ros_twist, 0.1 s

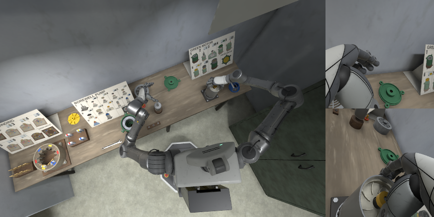R 608 -233 168, -1 -1 -100, 25 97 -1, 92, tips 9 -6 134, 26 101 135, 7 104 135, -12 100 131. L 555 240 291, 19 -74 -64, -97 -26 1, 104, tips 8 15 130, 25 -117 132, 7 -117 133, -12 -118 128. Base. Camera 97 201 1436, 28 -1 -96, -7 -100 -1

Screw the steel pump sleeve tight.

right_twist: {linear: {x: 0.014, y: 0.014, z: -0.001}, angular: {x: 0.03, y: 0.00, z: -1.96}}
right_gripper: {position: 0.077}
right_thumb: {thumb_x: 0.000, thumb_y: 0.000, thumb_z: 0.000}
right_index: {index_x: 0.000, index_y: 0.000, index_z: 0.000}
right_middle: {middle_x: 0.000, middle_y: 0.000, middle_z: 0.000}
right_ring: {ring_x: 0.000, ring_y: 0.000, ring_z: 0.000}
left_twist: {linear: {x: 0.000, y: 0.000, z: 0.000}, angular: {x: 0.00, y: 0.00, z: 0.00}}
left_gripper: {position: 0.104}
left_thumb: {thumb_x: 0.000, thumb_y: 0.000, thumb_z: 0.000}
left_index: {index_x: 0.000, index_y: 0.000, index_z: 0.000}
left_middle: {middle_x: 0.000, middle_y: 0.000, middle_z: 0.000}
left_ring: {ring_x: 0.000, ring_y: 0.000, ring_z: 0.000}
cmd_vel: {linear: {x: 0.000, y: 0.000}, angular: {z: 0.00}}
